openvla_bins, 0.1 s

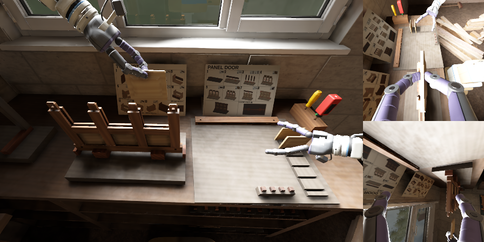R 343 58 555, -69 -8 72, -59 63 -50, 126, tips 0 -74 146, 0 74 146. L -101 -130 410, 65 55 53, -3 71 -70, 1, tips 0 8 145, 0 -10 146. Base. Head 0 46. Camera 667, 0 -69 -72

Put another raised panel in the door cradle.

149 131 138 126 144 146 255 128 128 128 128 128 128 129 129 133 128 128 128 0 128 128 128 128 128 128 128 128 128 128 128
